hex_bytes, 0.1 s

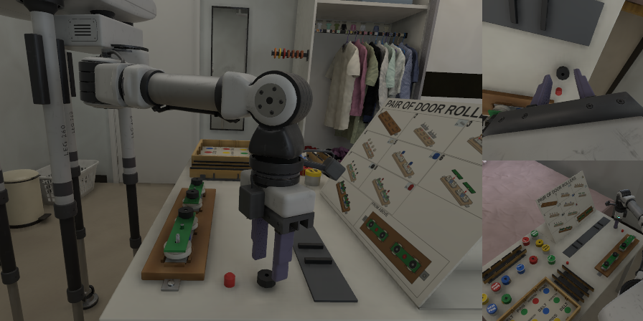R 50 235 353, 0 100 0, 46 0 -89, 43. Base. Camera 274, 1 25 97, 100 -4 0

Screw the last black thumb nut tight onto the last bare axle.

7EF7F88328008008009B8800800800
